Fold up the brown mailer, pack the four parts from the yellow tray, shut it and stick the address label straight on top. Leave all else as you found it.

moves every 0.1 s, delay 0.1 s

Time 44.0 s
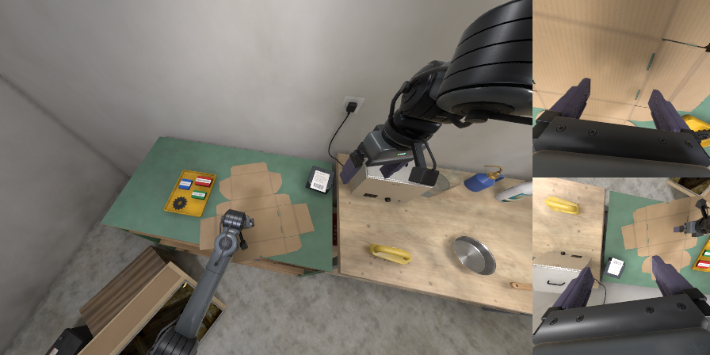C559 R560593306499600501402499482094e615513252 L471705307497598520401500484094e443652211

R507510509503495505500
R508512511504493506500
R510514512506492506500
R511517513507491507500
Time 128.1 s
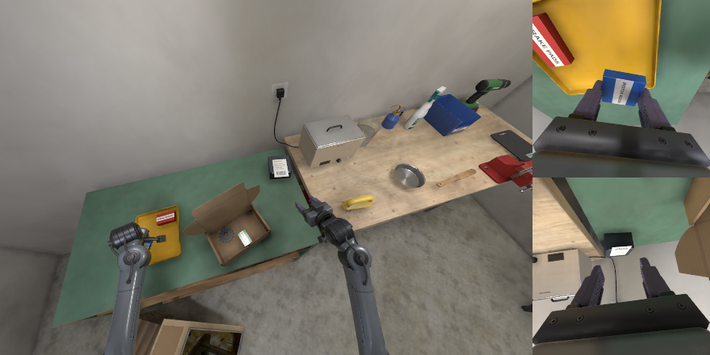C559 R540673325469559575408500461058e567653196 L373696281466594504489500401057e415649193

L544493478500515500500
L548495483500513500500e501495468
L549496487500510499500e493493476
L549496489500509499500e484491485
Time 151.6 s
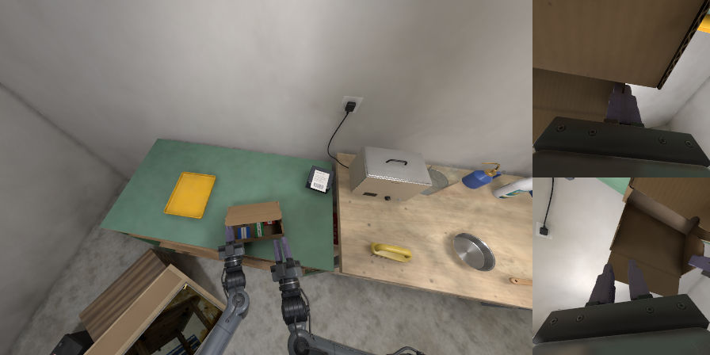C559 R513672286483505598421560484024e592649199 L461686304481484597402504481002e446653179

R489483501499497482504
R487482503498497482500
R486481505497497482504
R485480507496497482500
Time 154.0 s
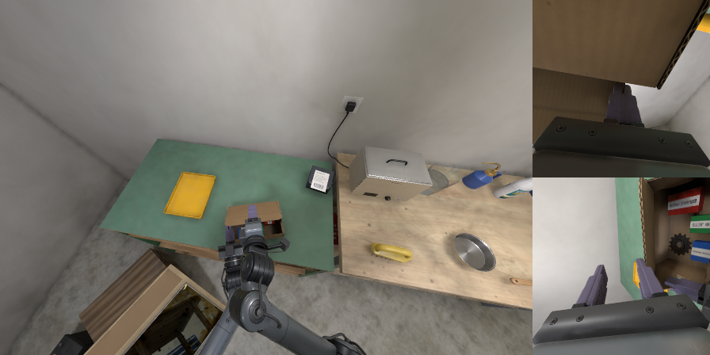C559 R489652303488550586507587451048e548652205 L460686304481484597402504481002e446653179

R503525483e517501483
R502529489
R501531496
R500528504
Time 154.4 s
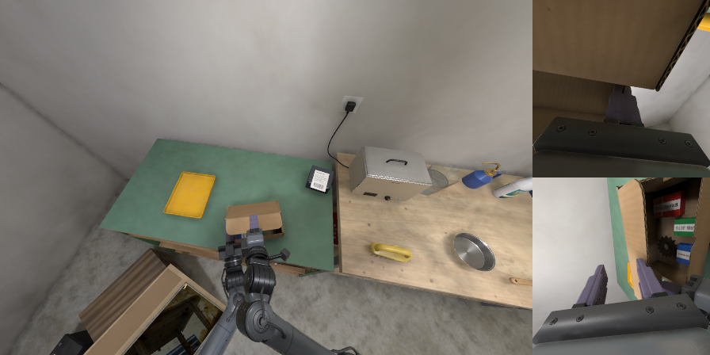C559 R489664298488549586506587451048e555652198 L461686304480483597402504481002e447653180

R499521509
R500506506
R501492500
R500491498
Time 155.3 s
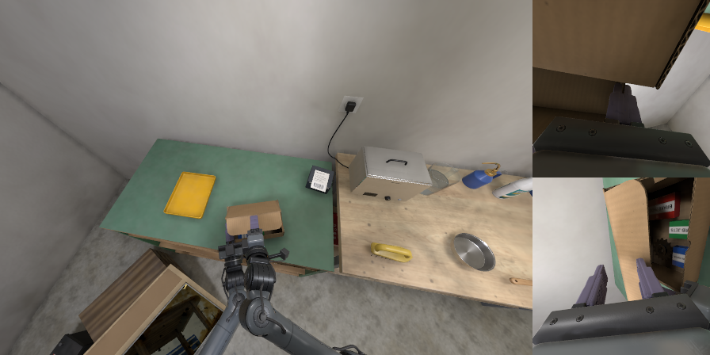C559 R489666300488550586507587450048e555652199 L460686304480484597402504481002e447653179

hold
L500500500
hold
hold
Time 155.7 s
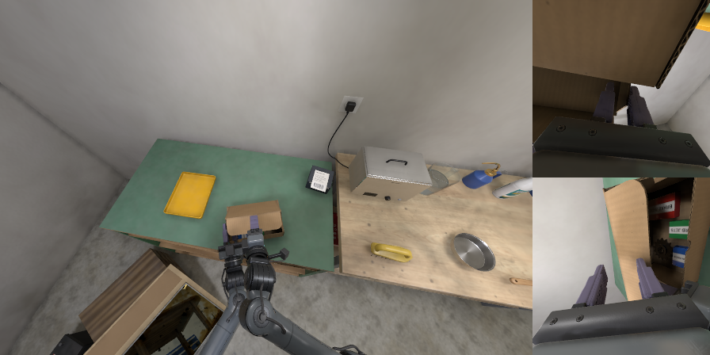C559 R489666300488550586507587450048e555652199 L461685304480484597402504481024e447653179

L502501493
L504504479
R500502500 L507506466
R501506499500499500500 L508507459
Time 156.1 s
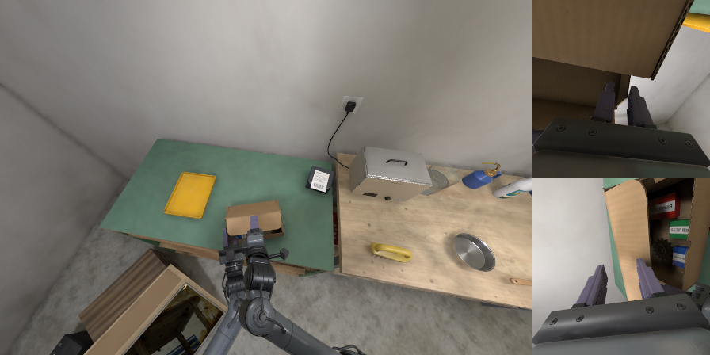C559 R489666300488550586507587450048e555652199 L462687298480484597402504481024e447652176

R501507499500498500500 L499508468499500500500
L483507489496501500500
R501501501 L476506506493503500500
L483506511489504500500
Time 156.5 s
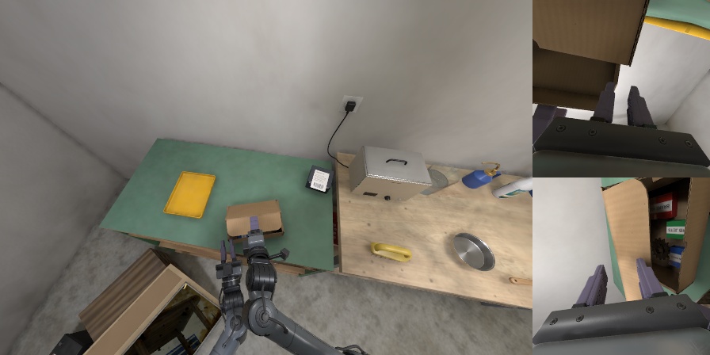C559 R489668299487550585507586450048e557653199 L458690289481488597402503482024e444650167

L492506510485505499500
L498505508484506499500
L499505508485506500500
L500505508485506500500
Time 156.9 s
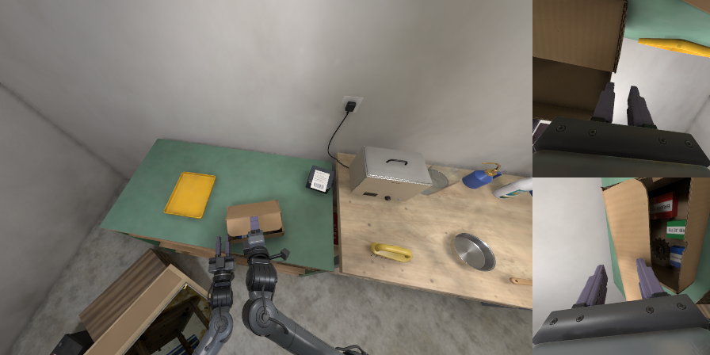C559 R489668299487550585507587450048e557653199 L455693293490512599400500490024e431648165

L500504508484506499500
L499505508484506499500
L500507506488504500500
L501511501495502500500e493500506
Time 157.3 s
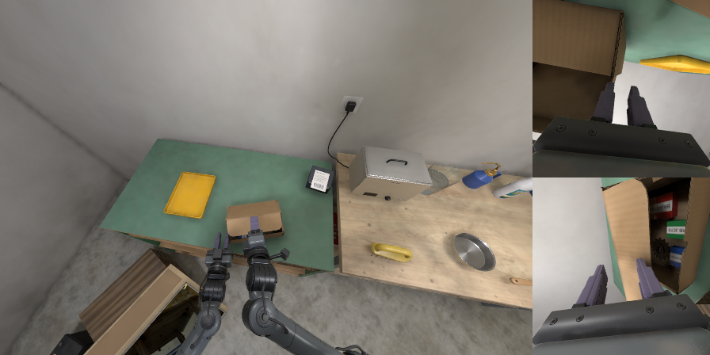C559 R489668299487550585507587450048e557653199 L455694296498532595400500498024e425647166

L501511499
hold
L500505498
hold
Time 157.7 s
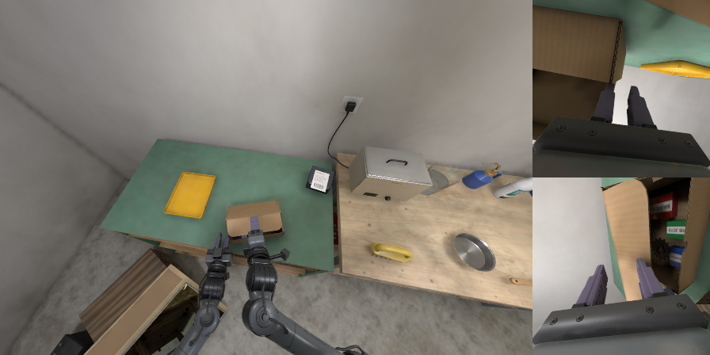C559 R489668299487550585507586450048e557653199 L455697296499533594400501499024e423647168

hold
R501511503499500499500
R500521505498500499500
R500523506
R500521506498500500500
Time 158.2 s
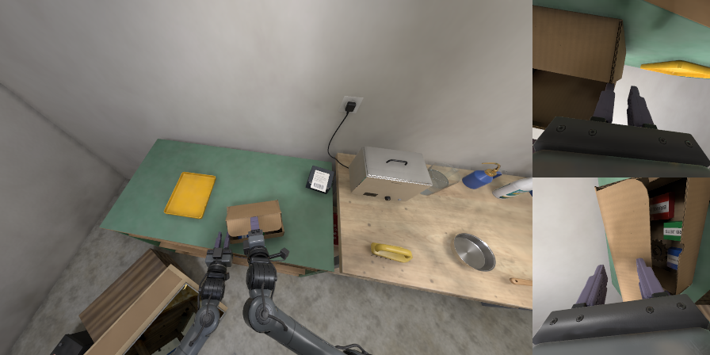C559 R489672300487552585508586449048e558653200 L455697296499533595400501499024e423647168

R500520505
R500520503498500499500
R501521500497500499500
R501523497497500499500
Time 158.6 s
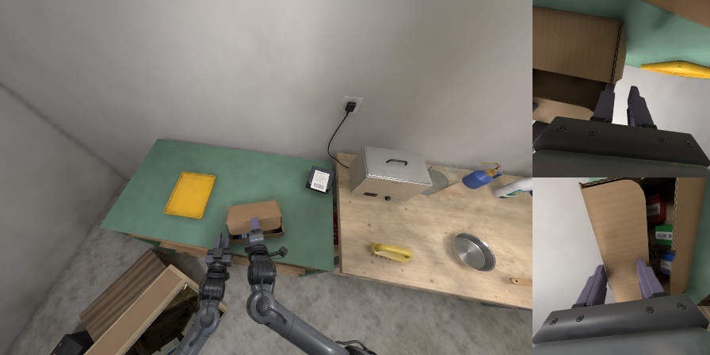C559 R489680302487553584508585447049e558653201 L455697296499533594400501499024e423647168

R501527495496500499500
R502531493494500498500
R500516499
R500511498
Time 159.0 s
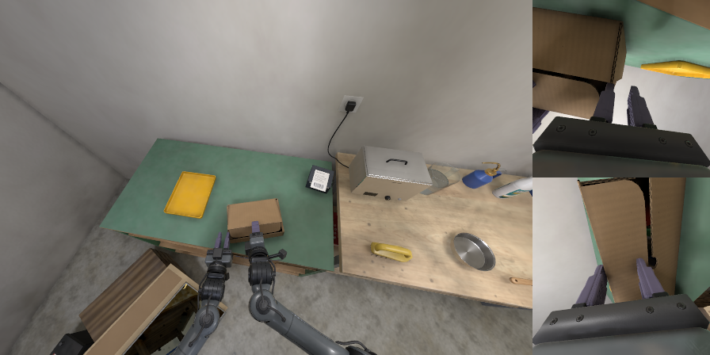C559 R489689300488557582509582444049e559653201 L455696296500533595400501499024e423647168

R501507492
R502509487
R502520488
R502532493
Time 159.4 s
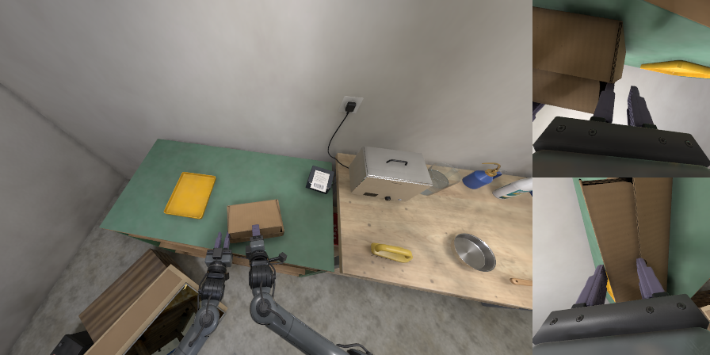C559 R490693298488557581509582444049e560653199 L455697296499533595400501499024e423647168

R501529497
R501520500
R500511500
R501502500499500500497
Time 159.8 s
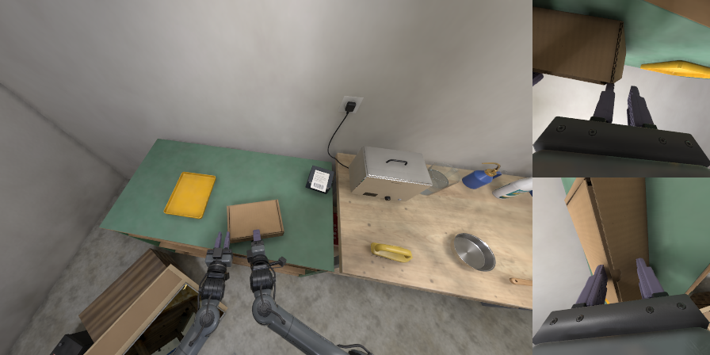C559 R490705296488557581509582444048e560653199 L455697296499533595400501499024e423647168

R503480500
R507460502500500500485
R517458512
R527466525502501500481
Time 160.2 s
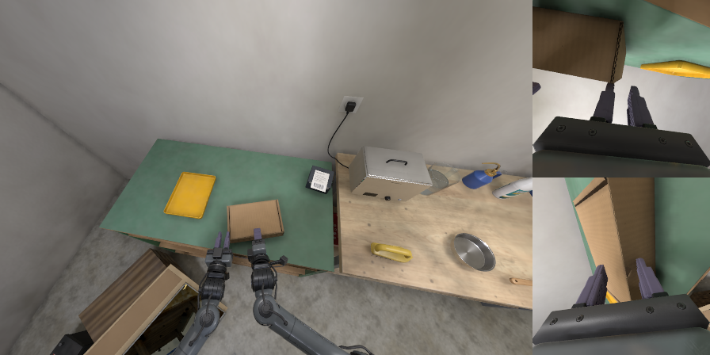C559 R492696296488558581509582443048e562653198 L455697296499533595400501499024e423647168

R536477530504505500500
R542487528506508499500
R545496526508510499500
R548500525509511499500
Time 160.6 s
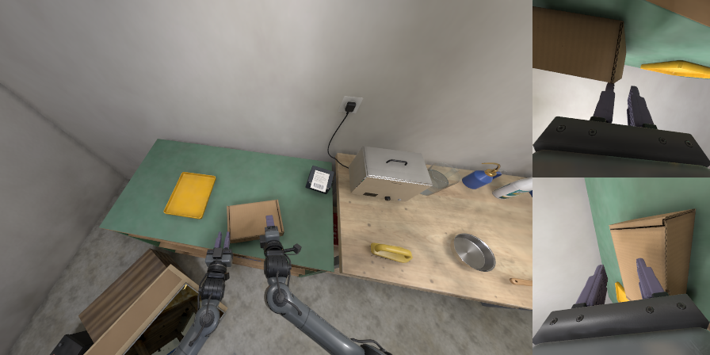C559 R506685308494553584506585447047e569653202 L455697296499533595400501499024e423647168

R548501524510512499495
R548502524510512499500
R548502524509512499500 L500505498
R548501524509512499500
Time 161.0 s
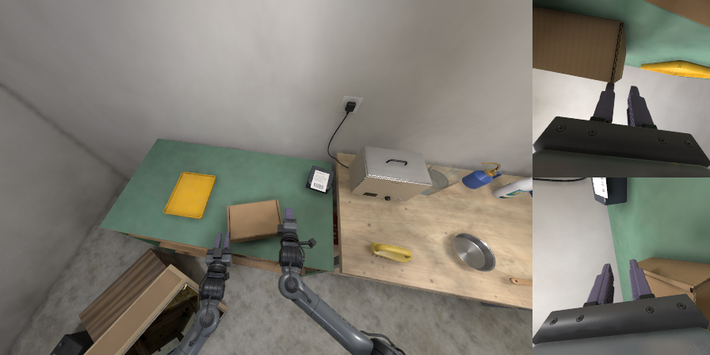C559 R527686319509541591499591459028e575653205 L455697296499533595400501499024e423647168

R548502524509512499500
R547503524509511499500
R544507527508510499500e502500521
R540514529507509499500
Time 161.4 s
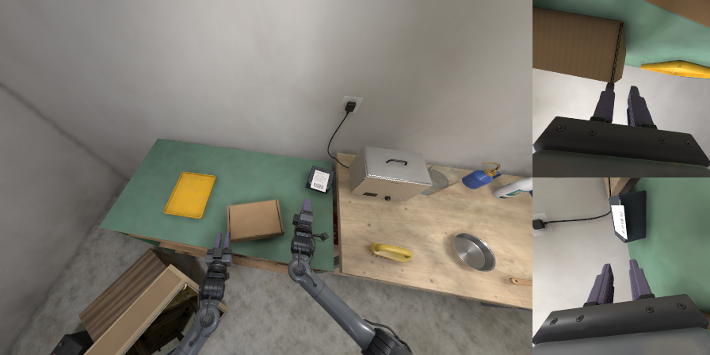C559 R551687332528526592493597475028e577653213 L455697296499533595400501499024e423647168

R530523532504506499500
R519530531
R509521519
R503508505500500500500
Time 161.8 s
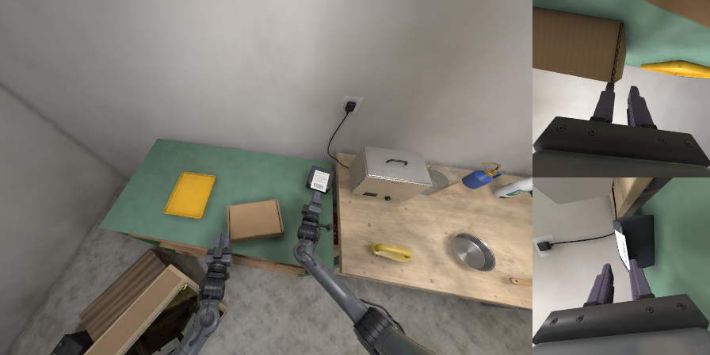C559 R562696344535521591493598481028e574653222 L455697296499533595400501499024e423647168

hold
hold
R508502519
R515504535
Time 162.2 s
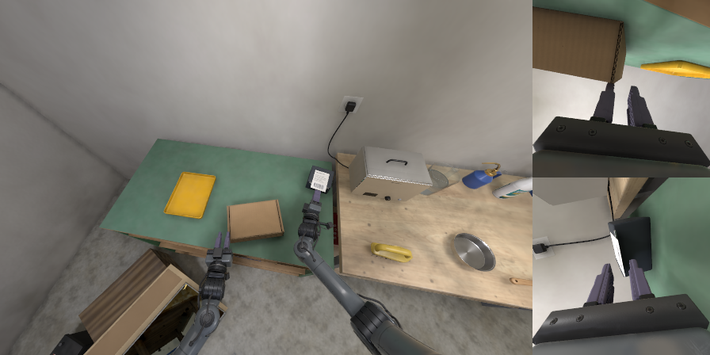C559 R563698346535521591493598481028e573653224 L455697296499533595400501499024e423647168

R512501527
R504501507
hold
R500501499500500500472
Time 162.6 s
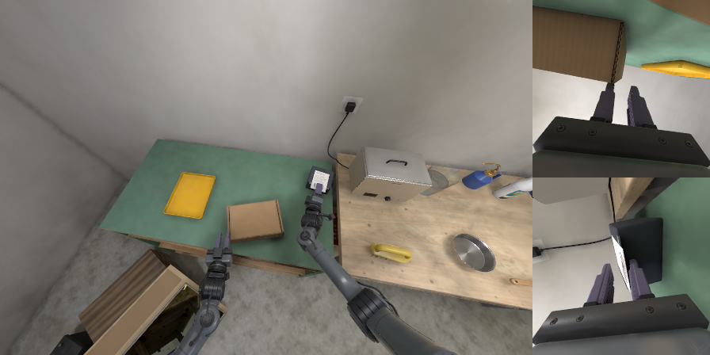C559 R567699356535521591493598481028e572651232 L455696296499533595400501499024e423647168

hold
hold
hold
hold
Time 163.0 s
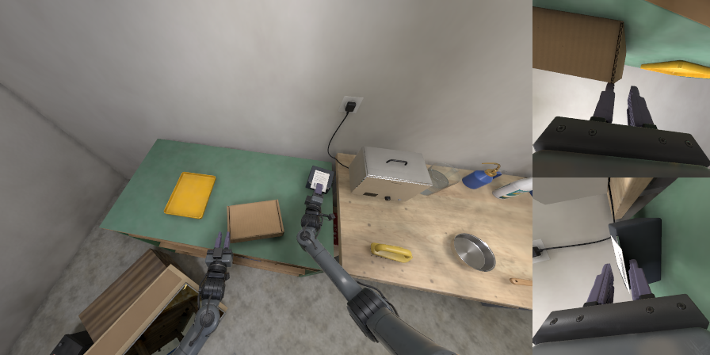C559 R567699356535520592493598481025e572651232 L455697296499533595400501499024e423648168

hold
R500500499
R499495497
R499487495
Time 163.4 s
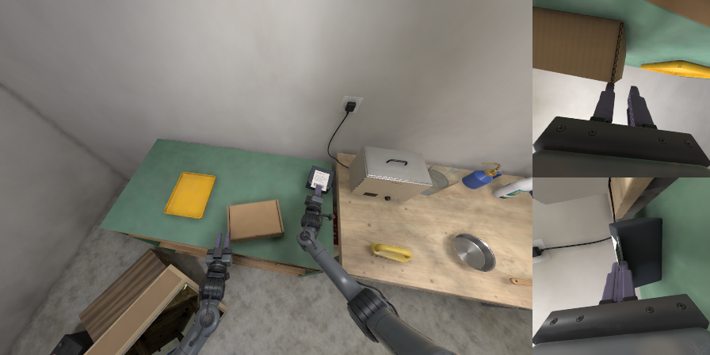C559 R567698356535520592493598481000e572651232 L455697296499533595400501499024e423648168

R497479491
R496472489
R496469489
R497471489
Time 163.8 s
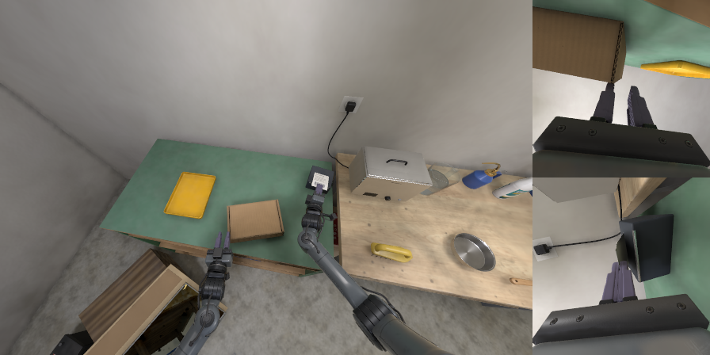C559 R566689353535521591493598481000e576652227 L455697296499533595400501499024e423647168

R499482493500500500500
R500494498
hold
hold
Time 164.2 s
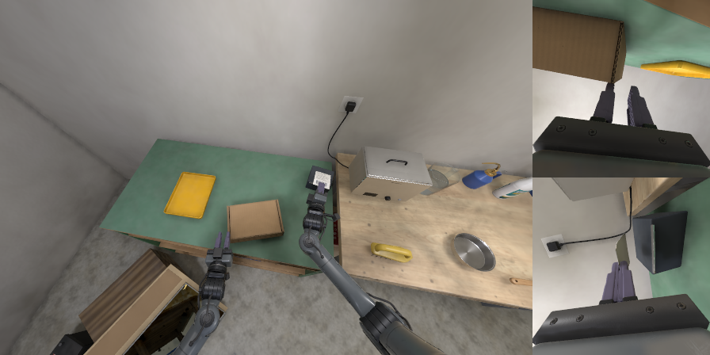C559 R565681350535521591493598480000e579652224 L455697296499533595400501499024e423647168

R482501489
R463500478
R454500472
R456500473
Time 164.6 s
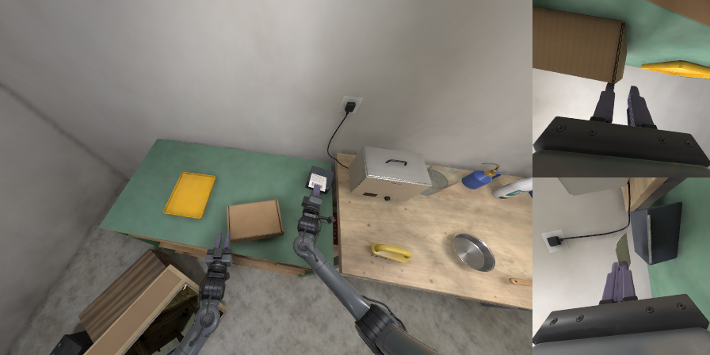C559 R557681345534521592493598481000e574653222 L455697296499533595400501499024e423648168

R458499475
R458499474
R457500474
R457500474
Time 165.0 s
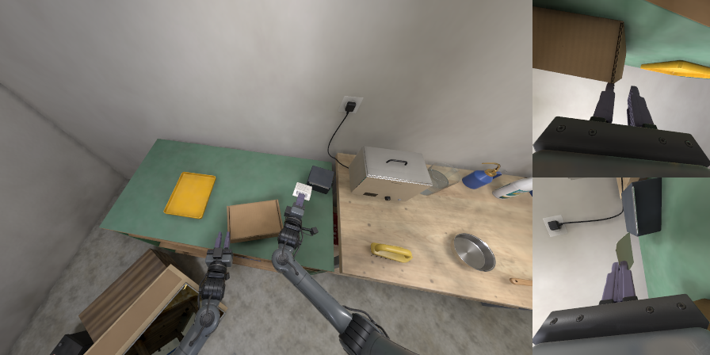C559 R535681332535521591493598480000e559654215 L455697296499533595400501499024e423647168

R457499475500499500500
R458500474500498500500e478497492
R458501474499494500500
R459502476497489500500
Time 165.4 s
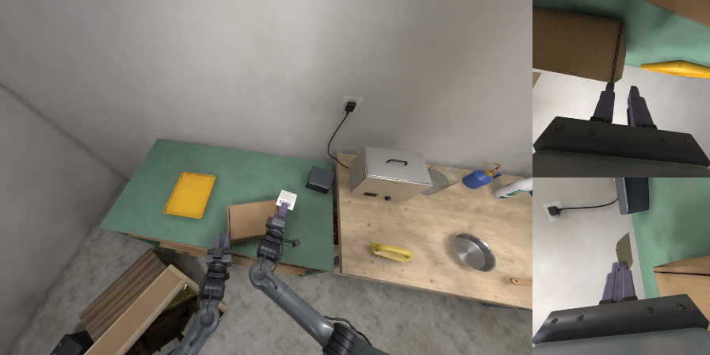C559 R519681322533521592493598480000e550652212 L455696296499533595400501499024e423648168

R462503478497485501500
R467504480497483501500
R471504483496483500500
R472504484496483500500
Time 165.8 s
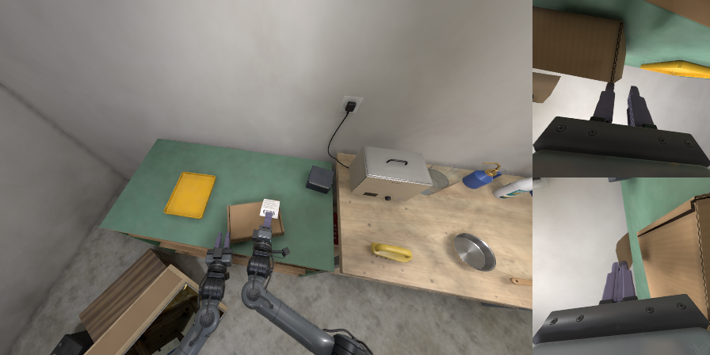C559 R502682313513525596497597475000e553653206 L455696296499533595400501499024e423647168

R472503485497482501500
R475503485497483501500
R485503490498490500500
hold
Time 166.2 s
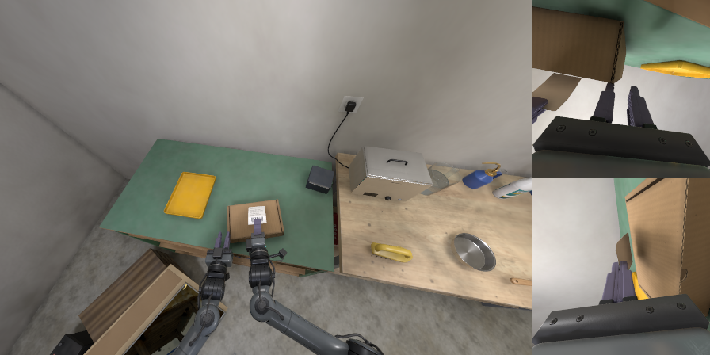C559 R490683306489530595504595470000e562654204 L455696296499533595400501499024e423647168

R499500500500499500500
hold
R501502500499500500500
R499512500495500500500
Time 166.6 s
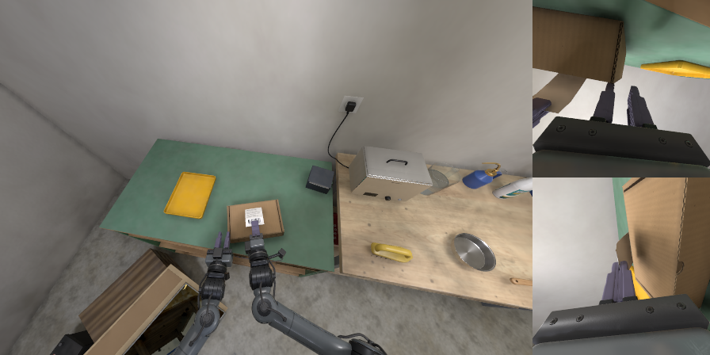C559 R488683305486531594505595470000e563654204 L455696296499533595400501499024e423647168

R499522500491499499500
R499523500490499499500
R500519500490500499500
R500515499491500498500
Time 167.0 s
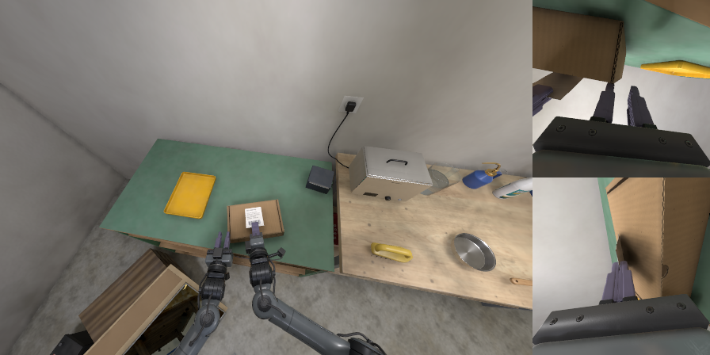C559 R488692305485542589506591458000e561654205 L455696296499533595400501499024e423647168

R500510499493500498513
R500505499
R500502500499500500500
R500500500
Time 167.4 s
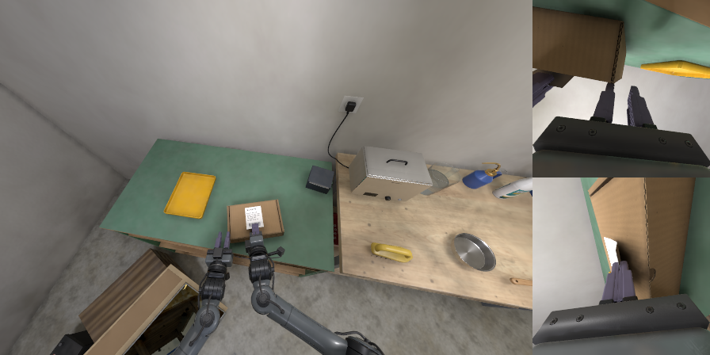C559 R488695305486550586508587451000e560654205 L455696296499533595400501499024e423647168

hold
hold
R501499497
R503491486
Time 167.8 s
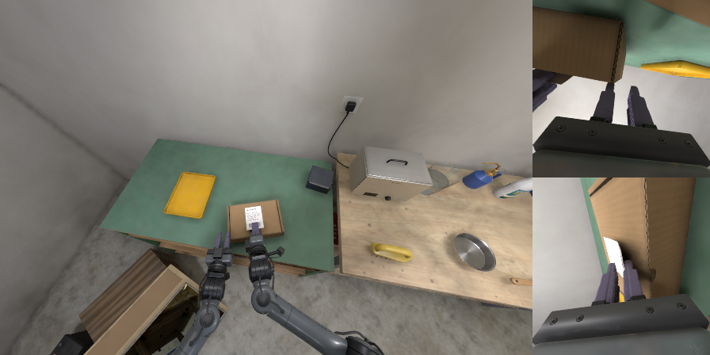C559 R488695305486550586508587451013e560654205 L455696296499533595400501499024e423647168

R504485476
R503490480
hold
R500499501
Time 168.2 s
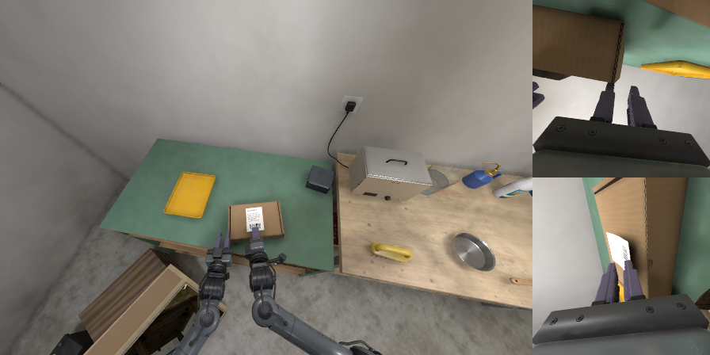C559 R489691298486550585508587450013e562653201 L455696296499533595400501499024e423647168

hold
R500500502
R499499517499501500500
R498499534498501500500
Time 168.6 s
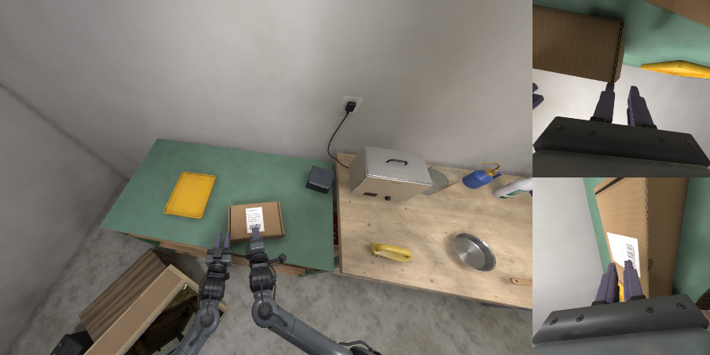C559 R489691299486550586508587451013e562653201 L455696296499533595400501499024e423647168

R496501542497502500500
R496505541496503499500
R495509539496503499500
R495512535497502500500
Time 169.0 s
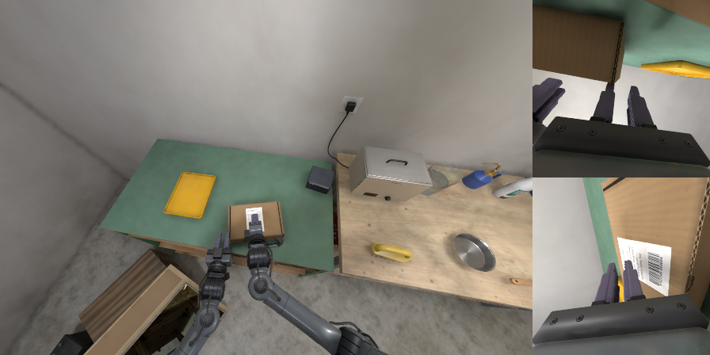C559 R488691316489553584507585447013e555653212 L455696296499533595400501499024e423647168

R497513521498501500500
R500512505
R501506498
R502502494
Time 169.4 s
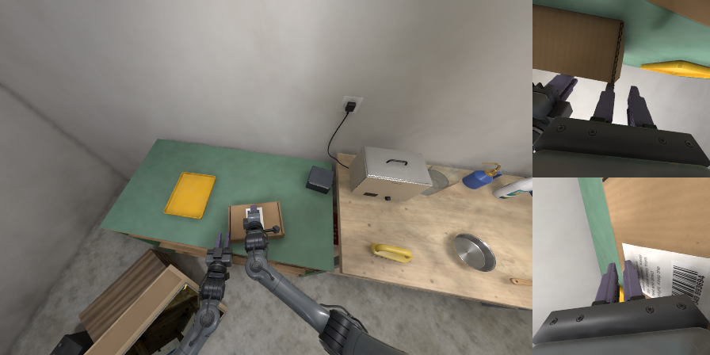C559 R486696326491556583505583445013e550652219 L455696296499533595400501499024e423648168

R504501478
R506502463
R504504471
R502505489
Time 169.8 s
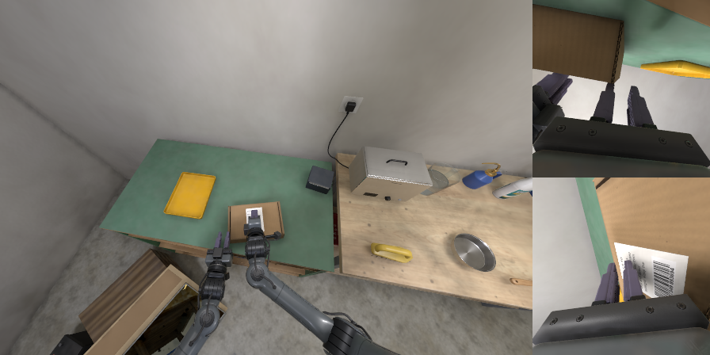C559 R487696318491556583506583445013e553653214 L455696296499533595400501499024e423647168

R501503497
R501501493
R503501477
R505502464
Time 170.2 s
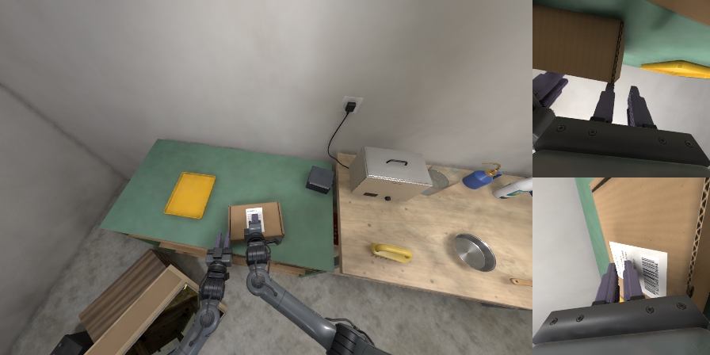C559 R487696315491555583506583445013e554653212 L455696297499533595400501499024e423648168

R505503473
R502504490
R501504497
R501504498
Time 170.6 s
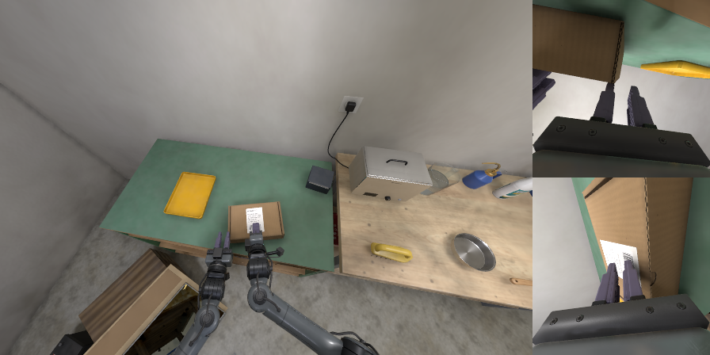C559 R489697305491555583506583445013e557653205 L455696296499533595400501499024e423647168

hold
hold
R503486491499500499506 L497486490498500501507
R506470485499500499525 L494468484498500501528
R509470484 L492466482
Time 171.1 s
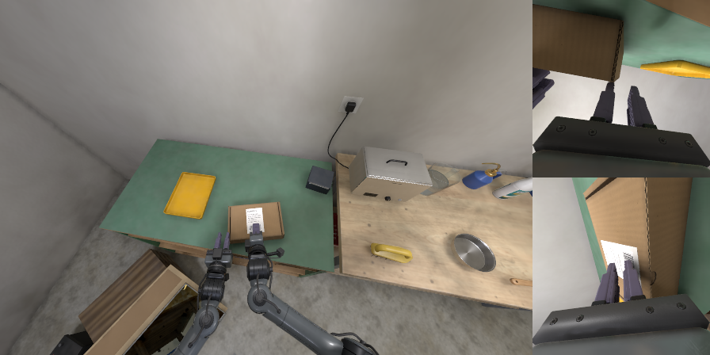C559 R490694304491556583506583445013e557653204 L455694295499534594400500499024e421647166

R513478489500500500540 L492475484500500500540
R515484489 L493480483500500500540
R514485489500500500530 L492482482500500500540
R514486489 L491482482501500500540
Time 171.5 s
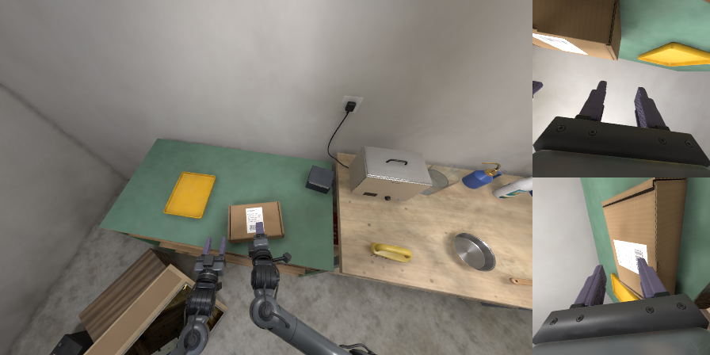C559 R495684298491556582506583444056e562653199 L451682287499535594400500499054e415641158

R515486489500500500524 L492483484
R515486488 L496490490
R513487489 L499497497
R508492494
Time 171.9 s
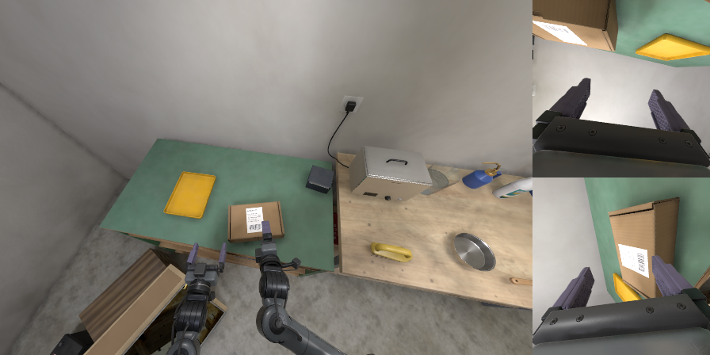C559 R501677292491556582506583444094e568652194 L448675280499534594400500499094e411636152

hold
hold
hold
R500500500 L500500500
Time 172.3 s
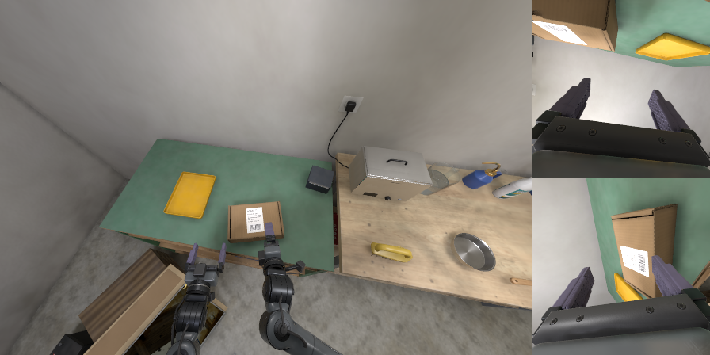C559 R503675291491556582506583444094e569652193 L448675281499534594400500499094e411636152

hold
hold
hold
hold
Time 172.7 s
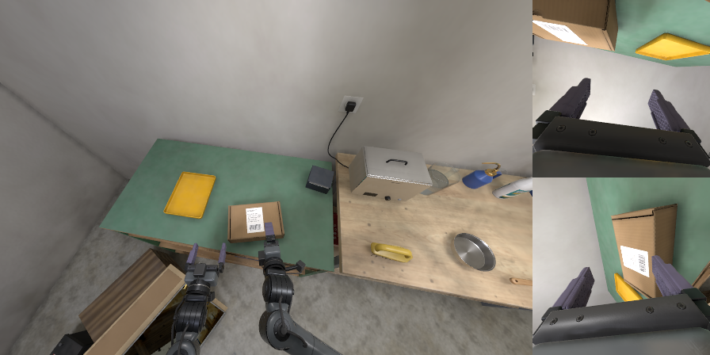C559 R503675291491556582506583444094e569652193 L448675281499534594400500499094e411636152

hold
hold
hold
hold
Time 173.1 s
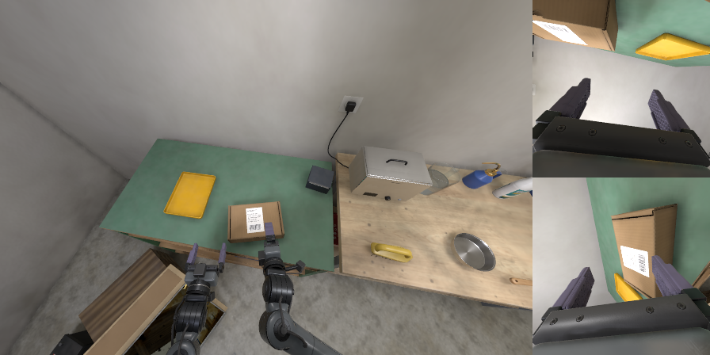C559 R503675291491556582506583444094e569652193 L448675281499534594400500499094e411636152

done
